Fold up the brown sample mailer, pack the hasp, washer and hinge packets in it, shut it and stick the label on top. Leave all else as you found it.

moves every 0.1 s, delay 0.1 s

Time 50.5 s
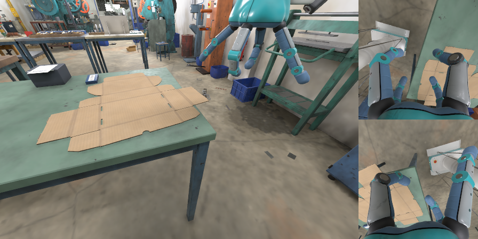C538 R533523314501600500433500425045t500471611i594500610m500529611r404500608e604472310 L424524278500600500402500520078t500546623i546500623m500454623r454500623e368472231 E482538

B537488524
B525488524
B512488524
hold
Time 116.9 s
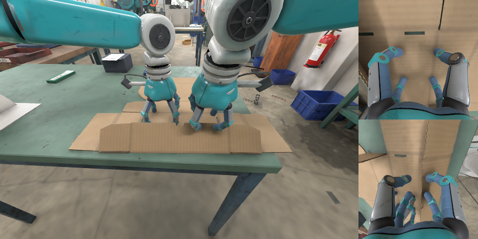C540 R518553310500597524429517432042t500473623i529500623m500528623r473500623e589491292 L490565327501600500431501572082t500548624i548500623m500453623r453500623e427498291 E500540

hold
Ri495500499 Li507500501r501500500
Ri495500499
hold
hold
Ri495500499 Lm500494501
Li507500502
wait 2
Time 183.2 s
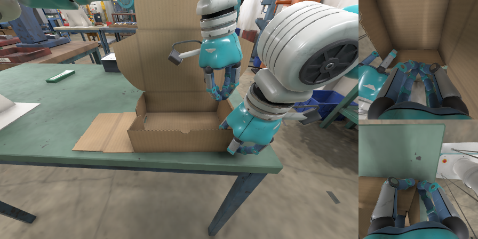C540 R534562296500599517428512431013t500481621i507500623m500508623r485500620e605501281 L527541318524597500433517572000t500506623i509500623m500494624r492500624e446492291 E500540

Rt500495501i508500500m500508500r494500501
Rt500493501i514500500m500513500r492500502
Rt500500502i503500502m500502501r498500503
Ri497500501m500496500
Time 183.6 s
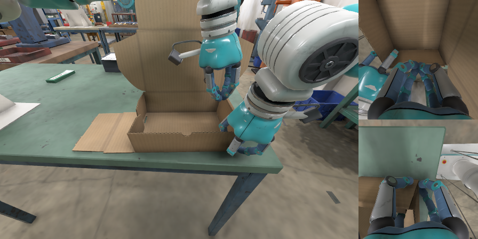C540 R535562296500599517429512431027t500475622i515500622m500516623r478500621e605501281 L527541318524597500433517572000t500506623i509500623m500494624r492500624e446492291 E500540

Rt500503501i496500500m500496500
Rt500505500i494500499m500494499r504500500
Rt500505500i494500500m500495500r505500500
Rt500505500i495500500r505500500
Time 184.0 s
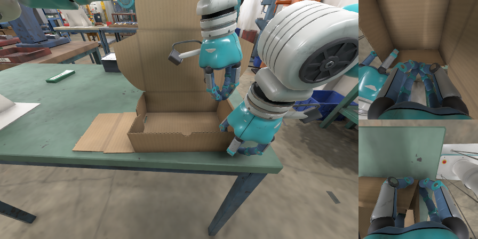C540 R535562296500599517429512431018t500480623i511500623m500511623r480500623e605501281 L527541318524597500433517572000t500506623i509500623m500494624r492500624e446492291 E500540

Rt500505500i495500500m500495500r505500500
Rt500500499i494500500m500494500r503500500 Lm500505496
Rt500508496i487500493m500487493r512500494
Rt500517490i476500482m500476482r524500485
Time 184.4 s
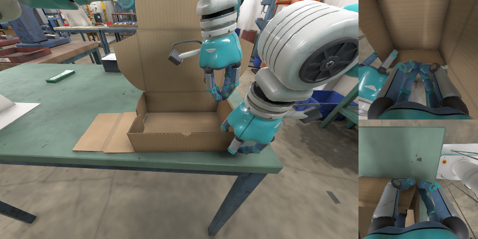C540 R535562296500599517429512431013t500482623i507500625m500508625r483500624e605501281 L527541318524597500433517572000t500506623i509500623m500494623r492500624e446492291 E500540

Rt500524485i468500469m500468470r533500475
Li495500497
Rt500521486i469500470m500469471r530500476
Rt500521485i468500469m500468469r529500476
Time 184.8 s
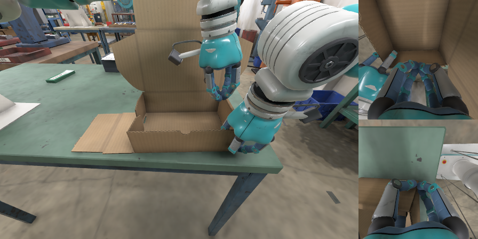C540 R535562296500599517429512431005t500487621i504500622m500506622r489500621e605501281 L527541318524597500433517572000t500506623i509500623m500494623r492500624e446492291 E500540

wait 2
Rt500516490i474500478m500474479r523500483 Lr505500497
Rt500506497i490500494m500490494r509500495
Rt500499500i501500500m500501500r499500500
Rt500498500i502500500m500502500r498500500
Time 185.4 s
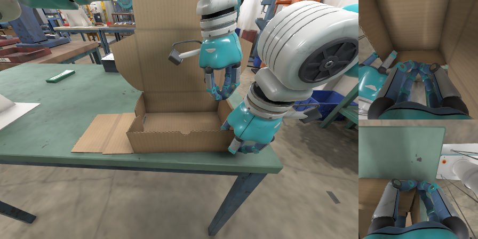C540 R535562296500599517429512431008t500486621i505500623m500507623r488500621e605501281 L527541318524597500433517572000t500506623i509500623m500494623r491500624e446492291 E500540

Rt500497500i503500500m500503500r497500500
Rt500497499i503500499m500503499r496500499
Rt500490501i515500500m500513500r490500501
Rt500489501m500513500r489500501
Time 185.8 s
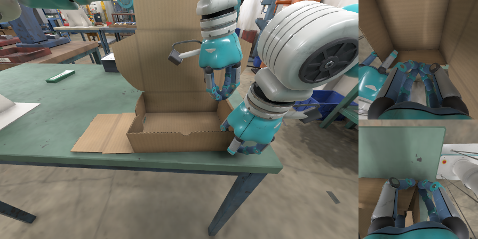C540 R535562296500599517429512431017t500481621i510500622m500512622r483500621e605501281 L527541318524597500433517572000t500506623i509500623m500494623r491500624e446492291 E500540

Rt500493502i513500501r494500502
Rt500500501 Lt500497498
Rt500503501
Rt500503500
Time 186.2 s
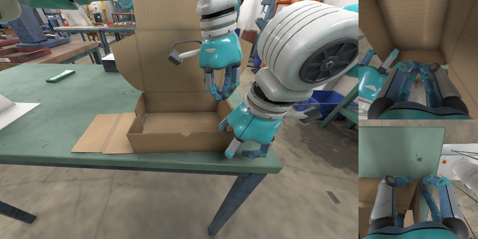C540 R535562296500599517429512431034t500475623i522500623m500522623r477500623e605501281 L527541318524597500433517572000t500506623i509500623m500494623r491500624e446492291 E500540

Rt500504500i496500500m500497500r504500500
Rt500505500i495500500m500496500r505500500
Rt500505500r505500500
Rt500505500i495500500m500496500r505500500
Rt500505500i495500500m500496500r505500500
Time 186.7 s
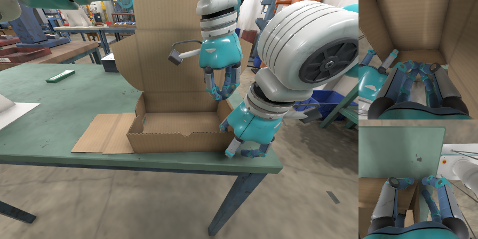C540 R535562296500599517429512431025t500481623i518500623m500519623r481500623e605501281 L527541318524597500433517572000t500506622i509500623m500494623r492500624e446492291 E500540

Rt500505500i495500500m500496500r505500500
Rt500505500i495500500m500496500r505500500
Rt500500499i495500500m500496501r501500500
Rt500499500i495500500m500496501
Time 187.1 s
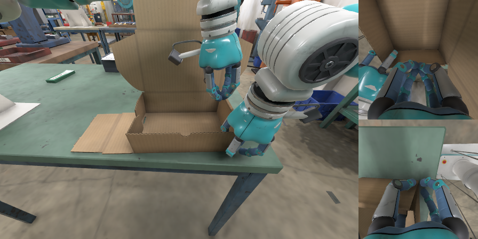C540 R535562296500599517429512431016t500485624i513500623m500515623r485500624e605501281 L527541318524597500433517572000t500506622i509500623m500494623r492500624e446492291 E500540

Ri494500499m500495500
Ri494500500m500494500
Ri494500500m500494500
Ri495500500m500494500
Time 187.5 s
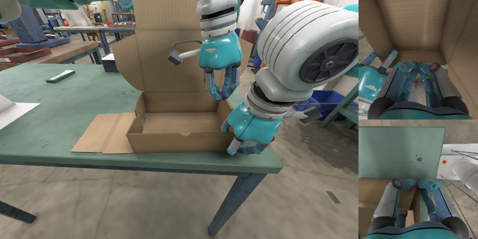C540 R535562296500599517429512431013t500484624i507500623m500510624r485500624e605501281 L527541318524597500433517572000t500506622i509500623m500494623r492500624e446492291 E500540

Rm500493499
Rt500509496i488500492m500487492r513500494
Rt500516491i478500484m500478484r522500487
Rt500521488i472500477m500472477r528500481
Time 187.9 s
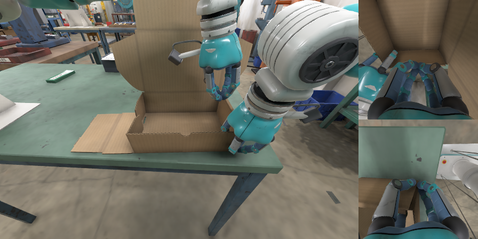C540 R535562296500599517429512431007t500487623i505500623m500507624r488500622e605501281 L527541318524597500433517572000t500506622i509500623m500494623r492500624e446492291 E500540

Rt500518489
Ri474500479r525500483
Rm500474479
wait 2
Rt500512493i480500485m500480485r519500488
Rt500509495i485500489m500484489r515500492
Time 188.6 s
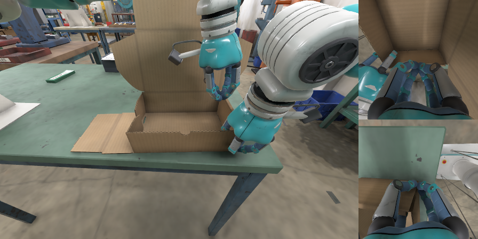C540 R535562296500599517429512431005t500488622i504500623m500506623r488500622e605501281 L527541318524597500433517572000t500506622i509500623m500494623r492500624e446492291 E500540

Rt500506497i488500492m500487492r511500494
Rt500505498i491500494m500490494r509500496
Rt500504498i492500496m500491495r507500497
Rt500503499i493500497m500493496r506500498
Rt500503499i494500497m500493497r505500498
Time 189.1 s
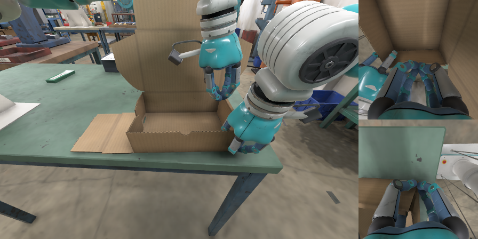C540 R535562296500599517429512431008t500487623i505500623m500508623r487500623e605501281 L527541318524597500433517572000t500506622i509500623m500494623r492500624e446492291 E500540

Rt500502499i495500497m500494497r504500498
Rm500494497
hold
L504500500500499500500
L512503503500498500500
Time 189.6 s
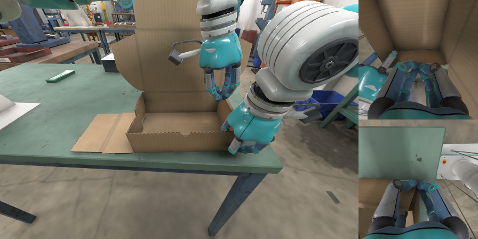C540 R535562296500599517429512431009t500486623i505500623m500508624r487500623e605501281 L527541318524597500433517572000t500506622i509500623m500494623r492500624e447492291 E500540

L517506504500497500500
L515506503500497500500
L509505501
L504505500
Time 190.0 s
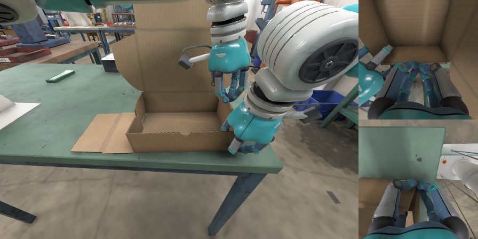C540 R534562296500599517429512431009t500486623i505500623m500508624r487500623e605501281 L533544319524597500430517569000t500506622i509500623m500494623r492500624e454492289 E500540

L501505500
L499505500
L499505499
L499507499t500492496i489500495m500511494r512500494
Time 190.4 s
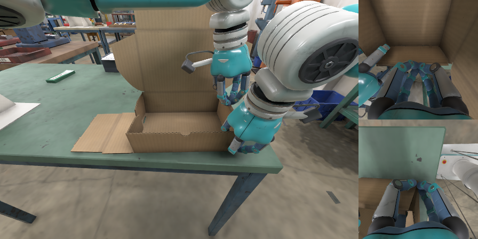C540 R535562296500599517429512431009t500486623i505500623m500508624r487500623e605501282 L534546320524597500430517569000t500506622i508500622m500494623r492500624e455493289 E500540

L498507499t500481487i474500481m500527480r528500479
Lt500472478i463500466m500538463r539500462
L499507500t500471475i462500462m500539459r540500458
Li463500463m500539460r539500459
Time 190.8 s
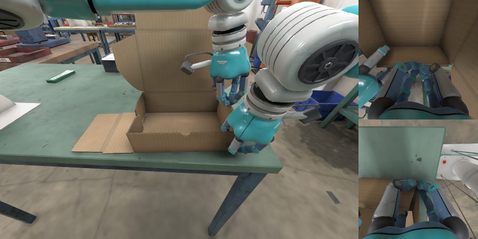C540 R535562296500599517429512431009t500486623i505500623m500508624r487500623e605501282 L534547320525597501430517569000t500504622i506500622m500496622r494500623e454493289 E500540

Lt500472476i463500463
Lr539500459
L499507499t500471476r540500459
L499509499
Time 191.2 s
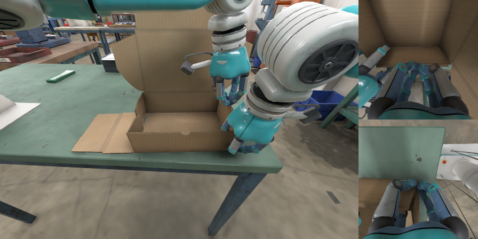C540 R535562296500599517429512431009t500486623i505500623m500508624r486500623e605501282 L534547320525597501430517569000t500504622i506500622m500496622r494500623e454493289 E500540

L498511499
L498512499i462500463m500539460
L498514499
L497515499
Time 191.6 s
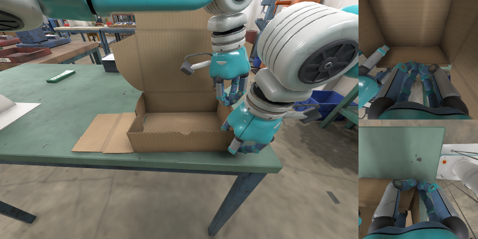C540 R535562296501599517429512431009t500486623i505500623m500508624r486500623e606501282 L534547320525597501430518569000t500503622i506500622m500496622r494500623e454493289 E500540

L497516499i462500462
hold
hold
Rt500505498i492500496m500491495r508500496 L499512499i463500463m500539461r540500460e503501499
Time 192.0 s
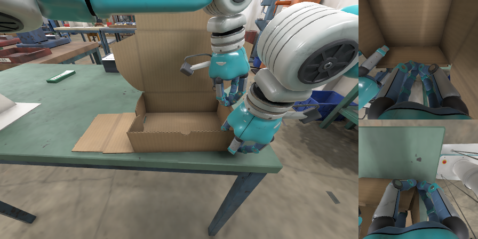C540 R535562296501599517429512431009t500486623i505500623m500508624r486500623e606501282 L534547320526597501430518569000t500503622i506500622m500496622r494500623e454494289 E500540

Rt500514492i480500486m500479486r520500488 L499507499t500472477i463500465m500538463r539500462
Rt500522486i470500474m500469474r531500477 L500504499i464500466r539500463
R500498500t500519487i473500477m500472477r528500480 L500500499t500472478m500537464
R500498500500499500500t500505497i491500494m500490494r510500495 L501497499i464500466r538500464
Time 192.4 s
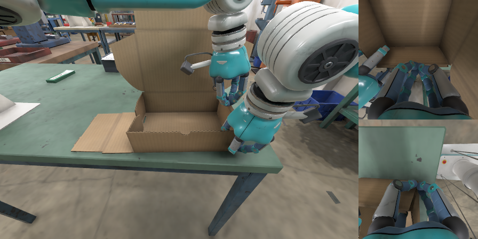C540 R535562296500599517429512431005t500488622i503500622m500506623r488500622e605501281 L533546319525597501430517569000t500504623i506500622m500496623r494500623e454492289 E500540

R501498501t500497501i502500501m500502501r498500501 L501495500t500473478i465500467m500536464r538500464
R501498502500499500500t500496501i504500501m500503501r497500501 L500493499t500483486i475500479m500526477r527500477
R501499502500499500500t500495500i505500500m500504500r496500500 L499493499t500505497i499500495m500500494r502500493
R501499501501498500500t500495500i505500500m500504499r495500499 L499493499t500521501i518500500m500480500r482500499
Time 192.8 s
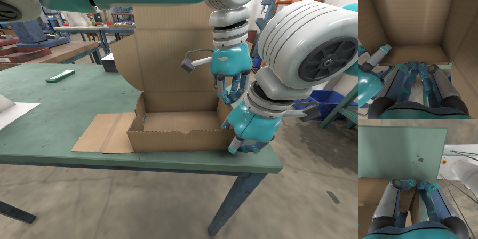C540 R535562297500599517430512430013t500484623i507500623m500510624r485500623e606501281 L534545319524597500430517569000t500505622i507500622m500495622r493500623e454491290 E500540

R501499501t500489500i517500500m500514499r488500499 L498494499t500518501i519500501m500478501r480500500
Rt500492501r488500500 L497495499t500518502r483500502
Rt500496500r493500500 L497496499
Rr499500500
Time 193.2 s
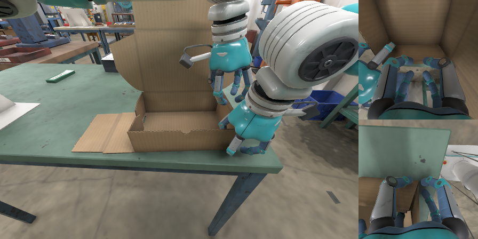C540 R535562297500598517431512429033t500475623i521500623m500522623r474500623e606500281 L533543319524597500430517569037t500525623i525500623m500475623r475500623e453490290 E500540

Rt500501500 Li502500500
Rr502500500
hold
L499497499
L493491498
L485485497
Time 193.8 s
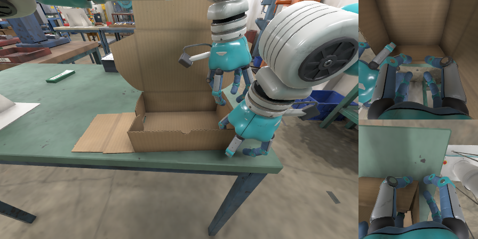C540 R535562297500598517431512429035t500476623i523500623m500524623r476500623e606500281 L532542319524597500430517569040t500527623i526500623m500473623r474500623e451490291 E500540

L478485496
R500498499t500504500i497500500m500496500r503500500 L472487494t500504500i504500500m500496500r496500500
R500494500r504500500 L465488493500500502500t500512500i512500500m500488500r487500500
R500489501t500501500i499500500m500499500r500500501 L458489491500500505500t500520500i520500500m500480500r479500500
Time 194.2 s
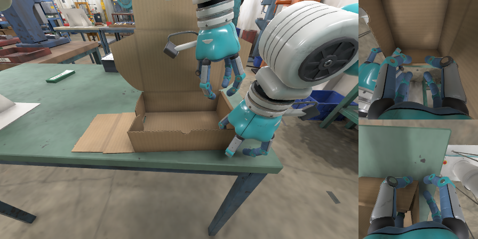C540 R535561297500598517431512429032t500478623i523500623m500523623r477500623e606500282 L521537318524597501430517569043t500528623i528500623m500472623r472500623e438489293 E500540

R500485502500499500500t500507497i490500496m500490496r510500496 L449491489499499508500t500525500i526500500m500474500r474500500
R501482502t500501500i499500500m500499500r502500500 L441491488499499510500t500526500i529500500m500472500r472500500
R501483501t500506498i493500497m500492497r508500497 L436492487499500511500t500523499i525500499m500476499r476500499
R500487500t500500501i501500502m500501502r499500502 L434493487499500511500i516500499
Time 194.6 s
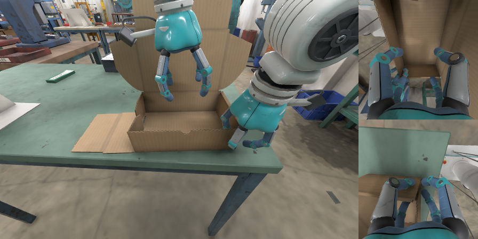C540 R535555298499598517432512428022t500482622i517500621m500517622r482500622e607496283 L498533313512599501428508568100t500557624i556500624m500444624r444500624e419487293 E500540

R500492501t500503501i499500502m500498502r502500502 L434495489499500509500r492500499e452489490
Ri500500502m500499502r501500502 L436496492499499506500t500499500i499500500m500500499r500500499
Rt500503501i497500501m500496501r504500501 L437499495499500500500t500506500i506500500m500493500r493500500
Rt500505500i495500500r506500500 L437502497500500493500r494500500
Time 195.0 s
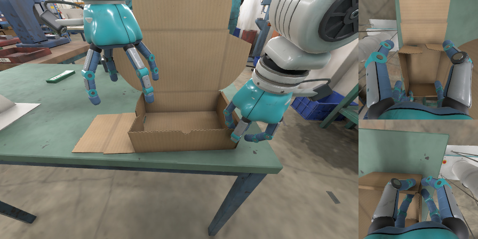C540 R535553299499598517432512428018t500484623i517500623m500516624r484500623e607495283 L469532309502600500427501568119t500566623i566500623m500434623r434500623e396484286 E500540

Rt500503500i495500500m500500499r504500500 L436505499500500486500t500506500m500494500
Rt500500499i495500500r500500499 L435507500500500481500
Ri495500500r500500499 L438509500501500479500
Rt500500499i495500500 L442512501501500480500
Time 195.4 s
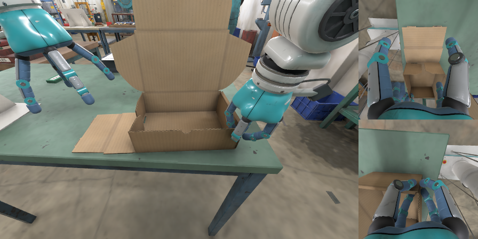C540 R535553299499598517432512428017t500485624i512500623m500516623r485500624e607495283 L442535310525597500429518568126t500573623i573500623m500427623r427500623e369484262 E500540

Ri494500500 L451515501501500484500
R500499499t500507497i491500495m500492496r511500495 L461520501501500489500
Rt500515492i479500485m500480489r523500487 L472535500500501494500
Rt500522486i471500474m500471479r533500476 L481545499
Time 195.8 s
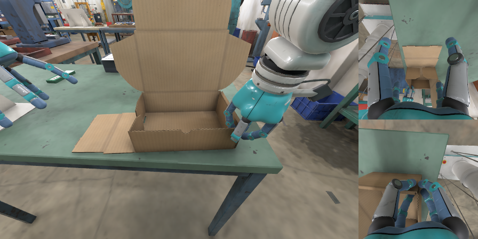C540 R535553299499598517432512428013t500487622i508500623m500513621r485500623e607495283 L423543310545589502434532568126t500573623i573500623m500427623r427500623e361487248 E500540

Rt500519488i474500479m500478485r531500478 L490532498
Rt500516490i479500484m500484488r527500481
Rm500484489
L501499499
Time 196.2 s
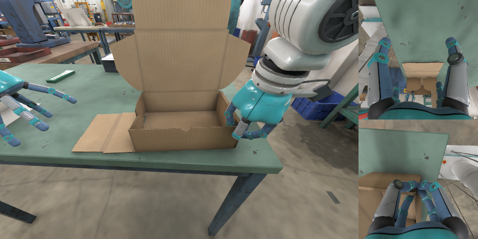C540 R535553299499598517432512428004t500489622i505500621m500507618r487500623e607495283 L420554310546589501435533568126t500573623i573500623m500427623r427500623e361490247 E500540

Ri480500485
hold
R500500500497500500500 L500500499
R500502500493500500500 L500502499
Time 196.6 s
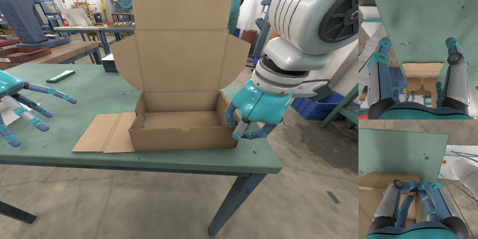C540 R535553299499599517432512428004t500489622i505500621m500507619r487500623e607495283 L420554310546589501435533568126t500573623i573500623m500427623r427500623e361491247 E500540

R500503501492500501500 L500505500
R501503500495500503500t500518488i477500482m500481486r530500477 L501506500
R503503500497500505500t500520486i474500479m500478483r533500474 L502508500
R504503500498500506500t500522484i472500475m500476479r535500470 L503509500
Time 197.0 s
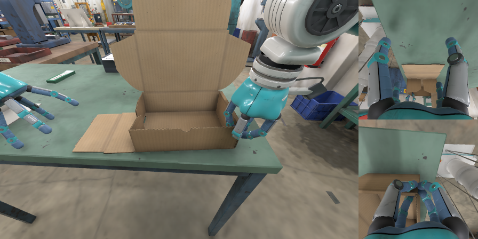C540 R535554299496600508432503427004t500489621i505500621m500506619r487500622e609495282 L420557310546589501435533568126t500573623i573500623m500427623r427500623e362493247 E500540

R505504500499500507500 L503508499
R507504500499500508500m500476479
R508504500499500509500t500521485i472500476
R509504500499500511500
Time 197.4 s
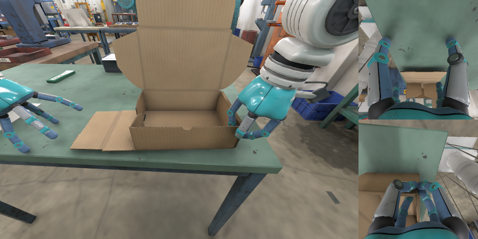C540 R537554299485599507432494427003t500490621i505500621m500506618r487500622e616496278 L421560310546589501435533568126t500573623i573500623m500427623r427500623e363494247 E500540

R510504500499501512500
R511504499500501514500
R509504499501500511500 L506499501
R505503499500500505500i473500477 L517499501
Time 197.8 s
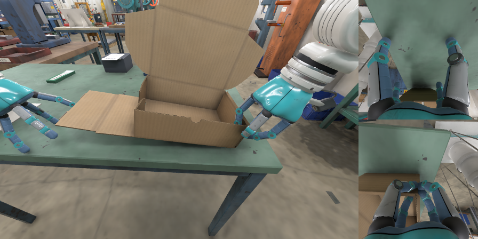C540 R540554299466594507434482427003t500490621i505500621m500506619r487500622e625497269 L421560310546589501435533568126t500573623i573500623m500427623r427500623e363494248 E500540

L523499501
L522499501e506502510
R500502499500501498500 L518498500
R499502499500501495500 L513497500501500499500
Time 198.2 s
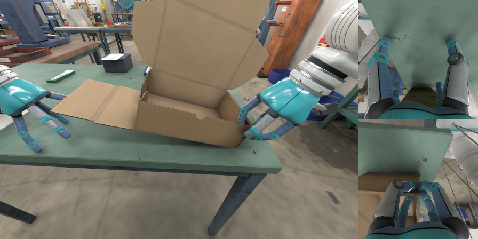C540 R540554299464593507435480427003t500490621i505500621m500506618r487500622e625497268 L430560311546589501435533568126t500573623i573500623m500427623r427500623e366496252 E500540

R496501499500500491500i473501478r536501469 L509496500500500498500
R493501499500500488500 L507494500500500497500
R493501499500500486500 L507492500500500497500
R493501499500500486500 L507491500500500498500
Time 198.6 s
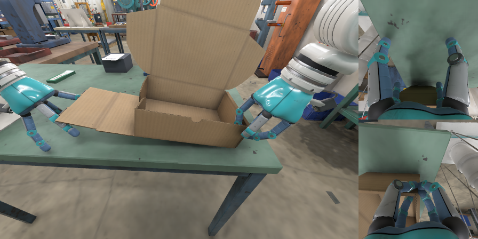C540 R538554299476597508432490427003t500490621i505500621m500506618r487500622e618496275 L434558311548588501436534568126t500573623i573500623m500427623r428500623e366496252 E500540

R493501499500500486500 L508489500
R494501499500500488500 L510487500r499500500
R495502499500500489500r536501468 L511485500
R496502499500501490500i474501479r536501468 L511483500500500501500
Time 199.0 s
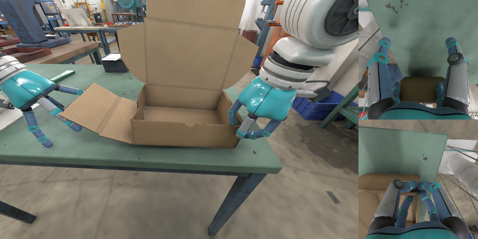C540 R536554299494599509432503427003t500489621i505500621m500506619r487500622e609495282 L438554311549587501436535568126t500573623i573500623m500428623r427500623e367495254 E500540

R497502499500501490500 L509486501
R497502499499500490500 L505492500
R498502499499500491500
R499502498500500491500
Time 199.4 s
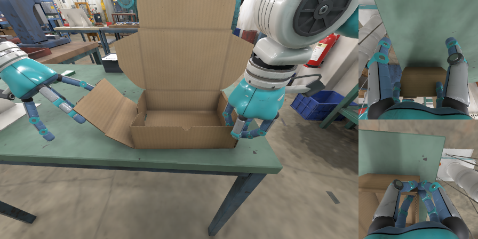C540 R535554299507599509433512427004t500489621i505500621m500506619r487500622e601495286 L441550311548588501436535568126t500573623i573500623m500428623r428500624e367494255 E500540

R500502498500500493500t499523483i475501480r536501468 Lr498500499
hold
hold
L507492503501500501500t500496500i497500500m500503500r502500499
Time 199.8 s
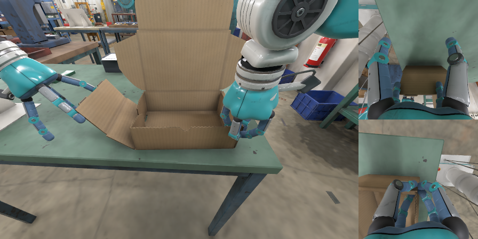C540 R535554299514599510433516427004t500489622i505500621m500506619r487500622e599494287 L441550311548587501436535568126t500573623i573500623m500428623r428500624e367494255 E500540

Ri475501481r536501467 L514486506501500503500t500492502i489500503m500511503r510500503
L518485504500501504500t500482504i473500505m500527505r526500505
R501502499499500498500 L519486499500501504500t500480504i470500504m500529504r530500504
L519486490500500504500t500475502i461500499m500538499r539500499
